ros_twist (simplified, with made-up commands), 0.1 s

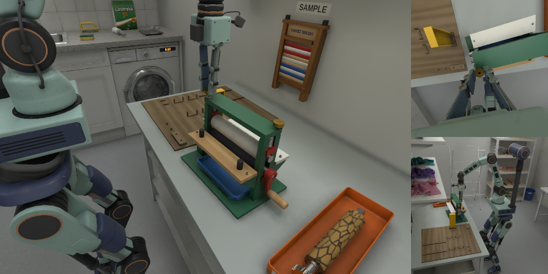R 435 -96 275, -1 0 -100, 10 -100 0, 24. Base. Camera 121 -639 519, 41 72 -56, 88 -48 1

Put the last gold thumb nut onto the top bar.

twist: {linear: {x: -0.001, y: 0.000, z: -0.033}, angular: {x: 0.00, y: 0.00, z: 0.00}}
gripper: {position: 0.014}
cmd_vel: {linear: {x: 0.000, y: 0.000}, angular: {z: 0.00}}
